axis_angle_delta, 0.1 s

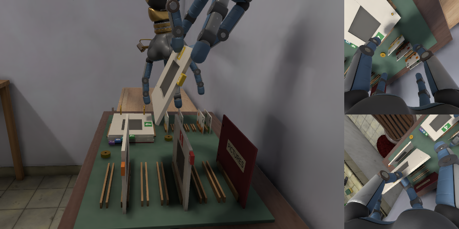R 695 -171 1182, -42 -1 -91, 91 0 -42, 0, tips 0 -9 178, 115 0 177, 0 9 178, -116 0 176. L 722 128 1019, 19 0 -98, 0 100 0, 124, tips 0 57 191, 86 -2 187, 0 -86 187, -87 -1 188. Base. Camera 613 -627 1217, 13 93 -34, 99 -12 5

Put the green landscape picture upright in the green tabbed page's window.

right position: 0.0 0.0 0.0; thumb: 0.0 2.1 -1.4; index: 0.0 0.0 0.0; middle: 0.0 -2.9 -2.2; ring: 0.0 0.0 0.0
left position: 0.0 0.0 0.0; rotation: -0.54 0.35 -0.77 0.2; gripper: 0.0; thumb: 0.0 -8.5 -3.1; index: -5.2 -0.3 0.3; middle: -0.1 5.2 0.3; ring: 5.4 -0.3 0.2
base: 0.0 0.0 0.0
